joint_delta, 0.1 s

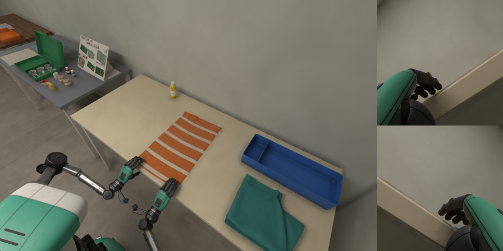R joints 58 50 -74 121 -56 -67 102, 603 -104 781, 90 6 -43, 43 2 90, 80, tips 15 -1 125, 21 94 126, 4 94 125, -13 95 122, -28 95 106. L joints 89 51 -109 123 -47 -86 112, 592 121 778, 90 0 -43, -43 0 -90, 80, tips 15 1 125, 21 -95 126, 4 -94 126, -13 -95 122, -27 -94 108. Torso joints 89. Base. Camera 304 -437 1761, 55 39 -74, 59 -80 1

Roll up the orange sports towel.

R497500499499496500503501t500500500i500500500m500500500r500500500l500500501 L498499499497498500502501t500500500i500500500m500500500r500500500l500498499
